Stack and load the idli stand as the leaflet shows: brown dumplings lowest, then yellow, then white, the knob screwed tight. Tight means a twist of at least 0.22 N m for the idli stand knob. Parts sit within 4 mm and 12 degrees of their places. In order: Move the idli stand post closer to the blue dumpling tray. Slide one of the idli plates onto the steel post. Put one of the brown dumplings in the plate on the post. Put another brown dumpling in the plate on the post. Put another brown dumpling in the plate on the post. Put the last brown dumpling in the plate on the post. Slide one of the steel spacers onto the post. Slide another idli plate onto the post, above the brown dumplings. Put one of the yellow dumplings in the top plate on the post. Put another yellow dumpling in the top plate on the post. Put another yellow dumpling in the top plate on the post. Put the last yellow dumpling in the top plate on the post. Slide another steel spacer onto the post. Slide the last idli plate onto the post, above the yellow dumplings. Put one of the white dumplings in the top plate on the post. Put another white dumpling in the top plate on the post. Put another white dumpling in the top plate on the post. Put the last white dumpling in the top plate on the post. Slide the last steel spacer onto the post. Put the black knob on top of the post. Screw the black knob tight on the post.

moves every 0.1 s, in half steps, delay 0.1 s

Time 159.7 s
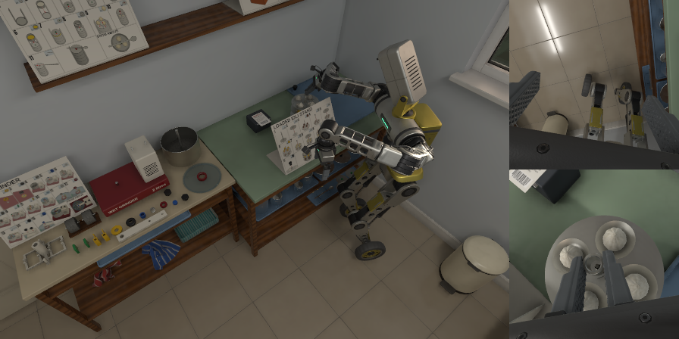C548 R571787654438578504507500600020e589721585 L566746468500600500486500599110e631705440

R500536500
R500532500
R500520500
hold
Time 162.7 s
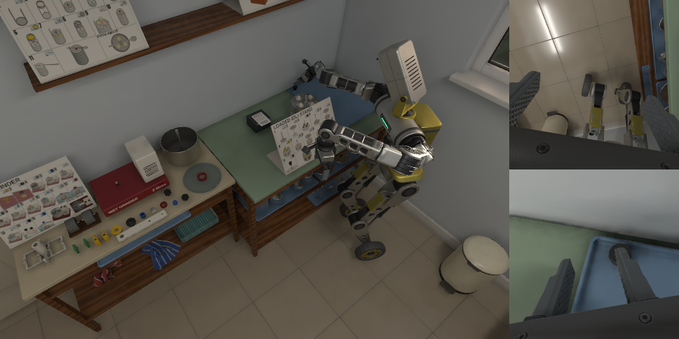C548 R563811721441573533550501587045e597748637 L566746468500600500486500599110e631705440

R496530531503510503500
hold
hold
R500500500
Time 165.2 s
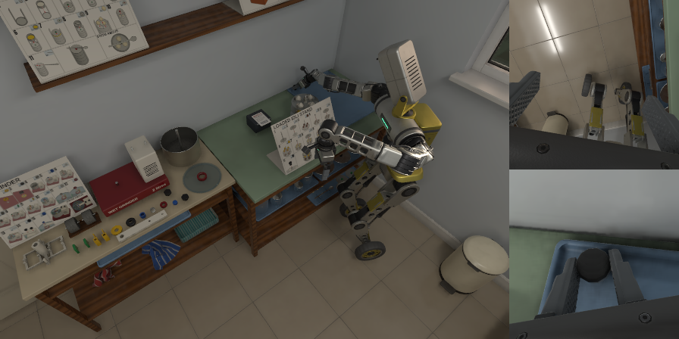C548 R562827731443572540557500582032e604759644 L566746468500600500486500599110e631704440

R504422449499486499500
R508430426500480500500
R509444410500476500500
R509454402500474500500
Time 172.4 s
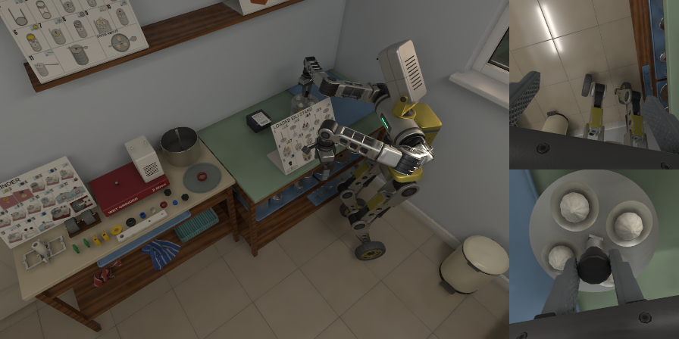C548 R572789654500600500420500440032e588726584 L566746468500600500486500599110e631704440

R500502500500600500500
R500504500500602500500
R500504500500602500500e497514497
R500506500500602500500
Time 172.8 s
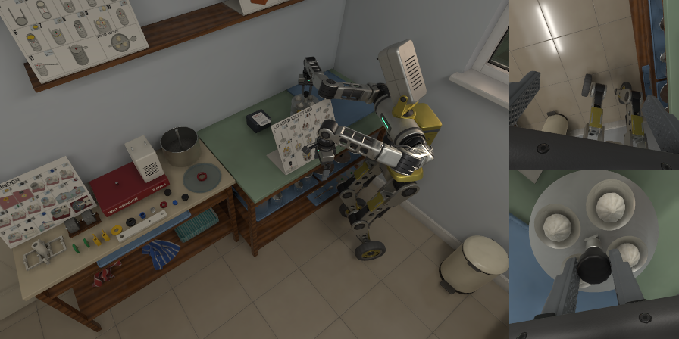C548 R572789654500600500401500514032e587729584 L566746468500600500486500599110e631704440

R501506501500602500500
R501506501500602500500e499510499
R501506501500602500500
R501506501500602500500
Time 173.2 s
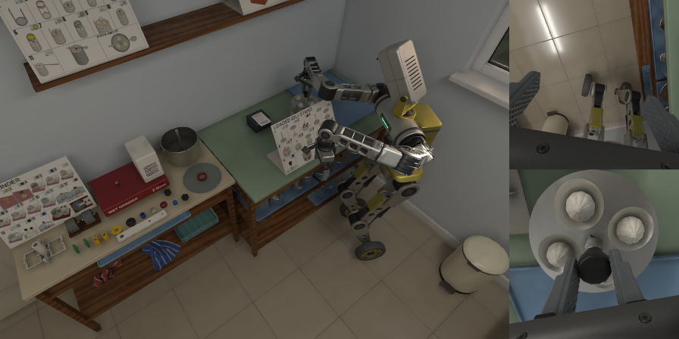C548 R572789654500600500437500578032e587731584 L566746467500600500486500599110e631704440

R500506500499602499500
R501506501499602499500e499510499
R503504500500602500500
R503504500500602500500
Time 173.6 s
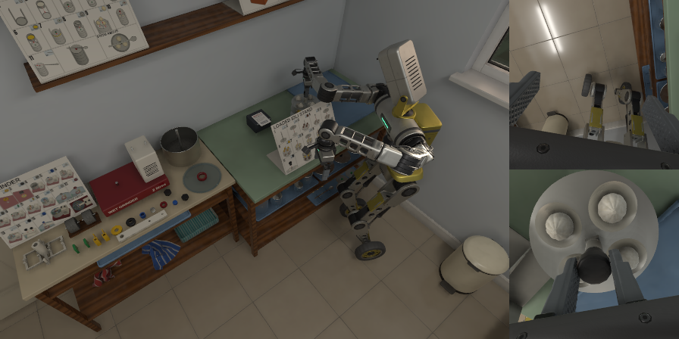C548 R572789654500600500498500600032e586734584 L566746468500600500486500599110e631704440

R501504499499602499500
R501502499499602499500e499508501
R501502499500602500500
R501500499500594500500
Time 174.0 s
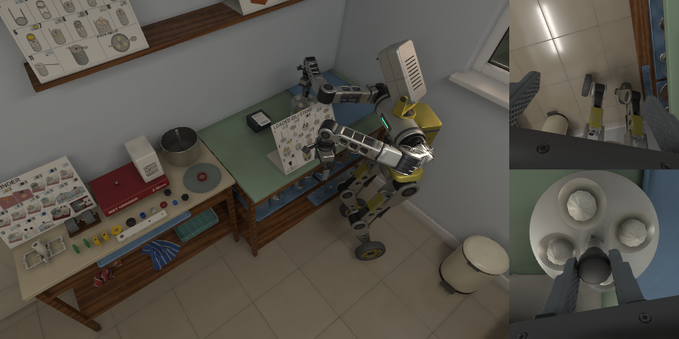C548 R572789655500600500574500567032e586736584 L566746468500600500486500599110e631704440

R501500499499558499500
R501500499499522499512
hold
hold
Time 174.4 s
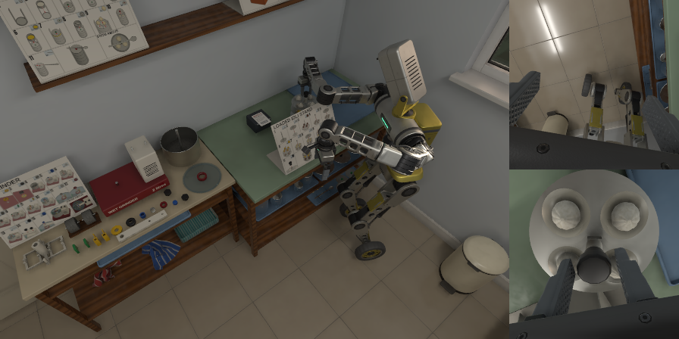C548 R572789654500600500593500536044e586738584 L566746468500600500486500599110e631704440

hold
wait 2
R500500500500454500500e501488501
R500500500500408500500
R499498501500390503500
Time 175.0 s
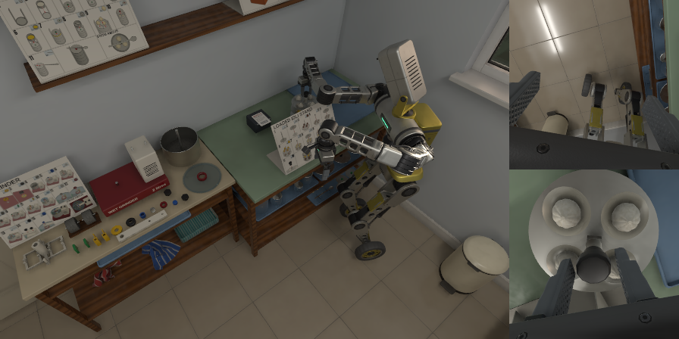C548 R572789654501600500588500548044e586737584 L566746468500600500486500599110e631705440

R500500500500390500500e501486501
R500502500500390500500
R500500500500390500500
R500500500500390500500
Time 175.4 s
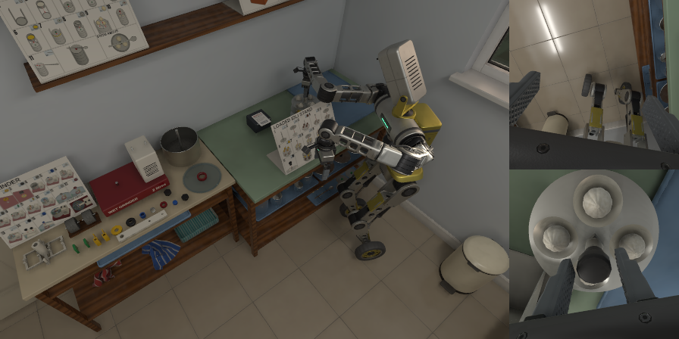C548 R572789654500600500535500594044e586734584 L566746468500600500486500599110e631704440

R500500500500390500500e501488501
R500500500500390500500
R500500500500390500500
R500500500500390500500e503484503
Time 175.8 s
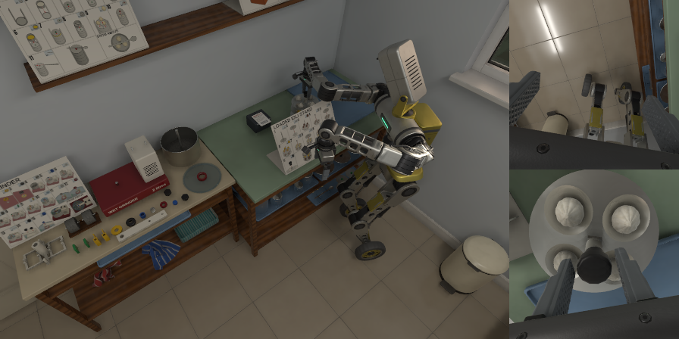C548 R572789654500600500446500584044e587732584 L566746468500600500486500599110e631704440

R500500500500388500500
R500500500500388500500
R501500499500390500500e503484503
R500500500500390500500
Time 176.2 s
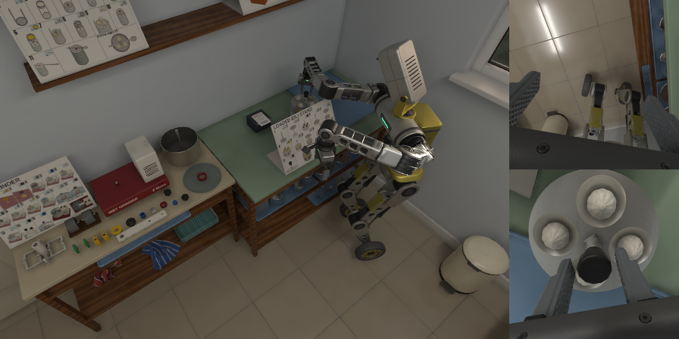C548 R572789654500600500401500517044e587729584 L566746468500600500486500599110e631704440

R500498500500390500500
R500500500500390500500e504482504
R500500500500390500500
R501500501500390500500e506478505
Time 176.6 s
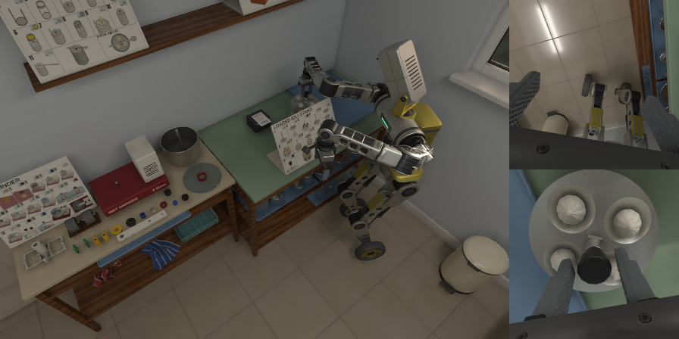C548 R572789654500600500420500440044e588726584 L566746468500600500486500599110e631704440

R500500500501390499500
R500500500500390500500
R500500500500388500500e507478507
R500500500500390500500
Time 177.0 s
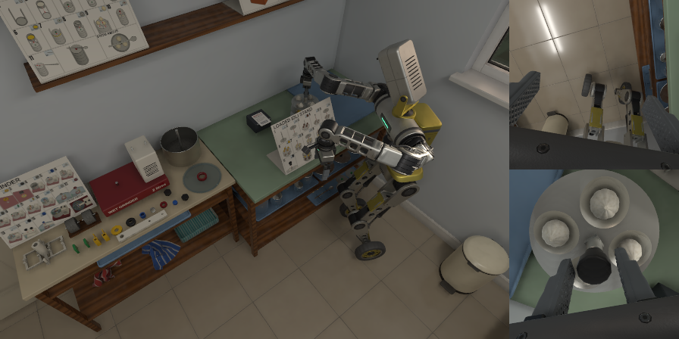C548 R572789654500600500490500401044e589722585 L566746468500600500486500599110e631704440

R500500500500390500500
R500500500500390500500e509474508
R500500500500390500500
R500500500500390500500
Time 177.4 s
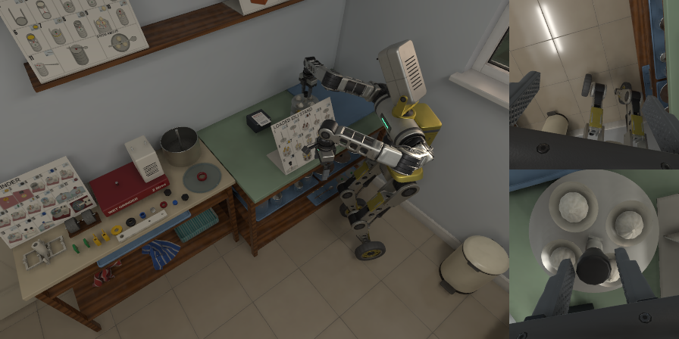C548 R572789654500600500566500425044e591717587 L566746468500600500486500599110e631704440

R500500500500396500500e512474511
R500498500500434500500
R500498500
hold
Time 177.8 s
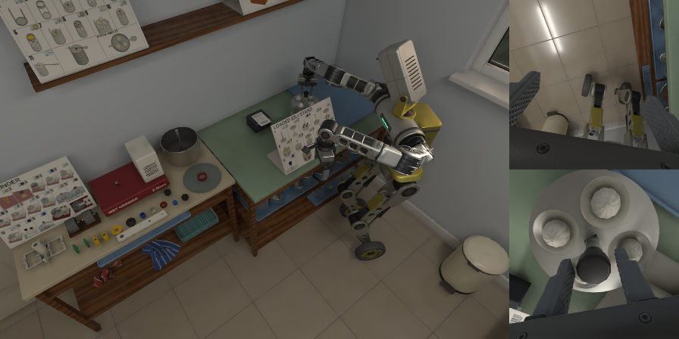C548 R572789654500600500599500484044e593712589 L566746468500600500486500599110e631704440

hold
R500500500501500501460
R500500500501500501460
R500500500500500500467
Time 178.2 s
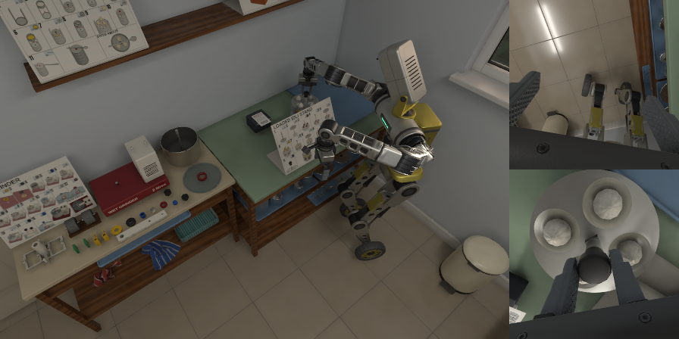C548 R572789654500600500599500485033e593712589 L566746468500600500486500599110e631704440

hold
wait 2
R500502500500546500500
R501502499500592500500
R500504500500610500500e490526491
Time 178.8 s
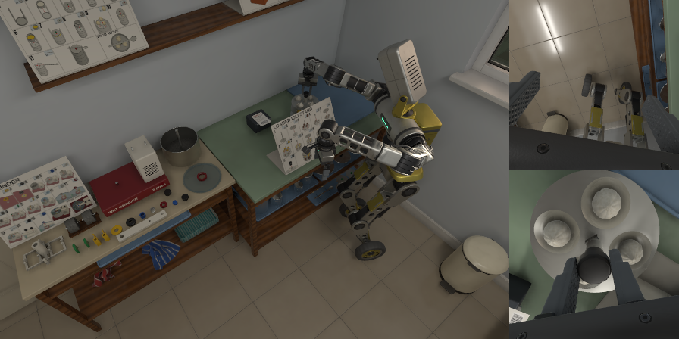C548 R572789655500600500596500473032e592713588 L566746468500600500486500599110e631704440

R500504500500610500500
R500506500500610500500
R500506500500612500500e491524492
R500506500500612500500
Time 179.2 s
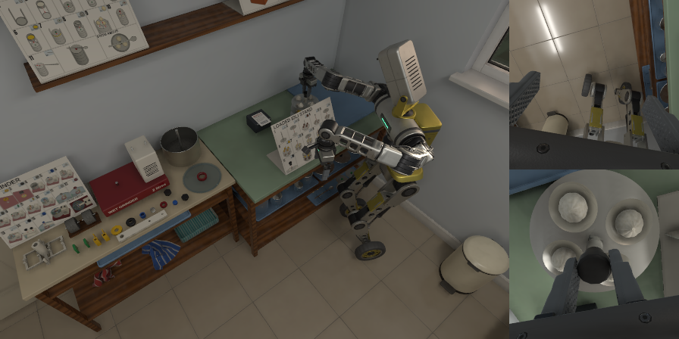C548 R572789654500600500546500411032e590718586 L566746468500600500486500599110e631705440

R500506500500610500500
R500506500500610500500e494520495
R500506500500612500500
R500506500500612500500
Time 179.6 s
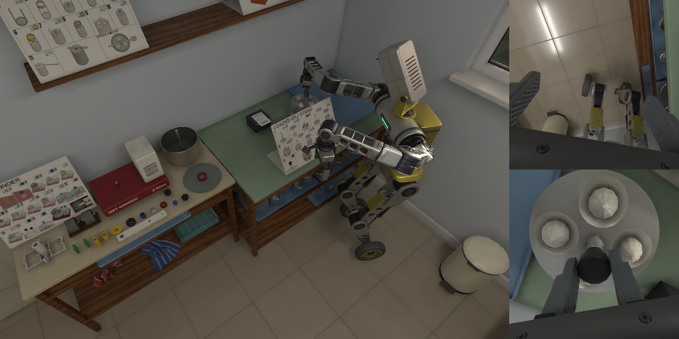C548 R572789654500600500467500406032e589723585 L566746468500600500486500599110e631704440

R500506500500610500500
R500506500500610500500e496516499
R500506500500612500500
R500506500500612500500
